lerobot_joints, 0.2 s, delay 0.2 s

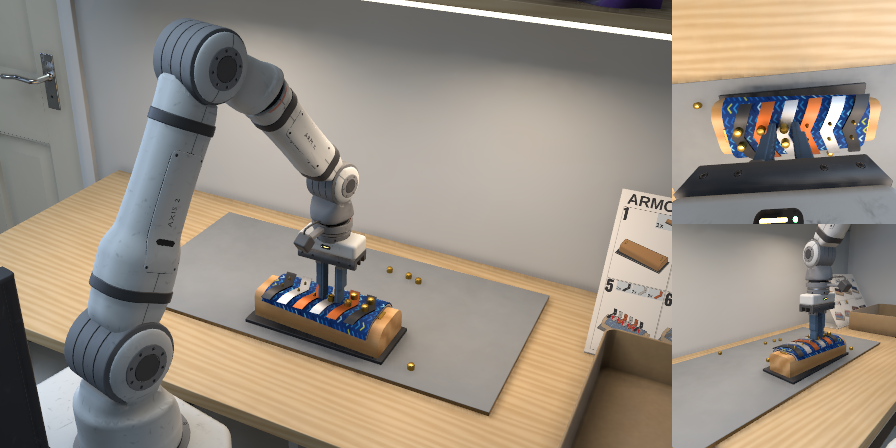R joints 3 21 120 0 40 -14, 501 -24 96, 0 0 -100, -18 98 0, 21. Torso joints 449. Camera -480 -769 896, 70 53 -47, 61 -80 1
{"j1.pos": 3.2, "j2.pos": 20.5, "j3.pos": 119.8, "j4.pos": 0.2, "j5.pos": 39.7, "j6.pos": -13.6, "grip.pos": 19, "t1.pos": 448.9}

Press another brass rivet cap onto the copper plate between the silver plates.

{"j1.pos": 3.3, "j2.pos": 19.5, "j3.pos": 118.7, "j4.pos": 0.2, "j5.pos": 41.8, "j6.pos": -14.6, "grip.pos": 17, "t1.pos": 449.2}
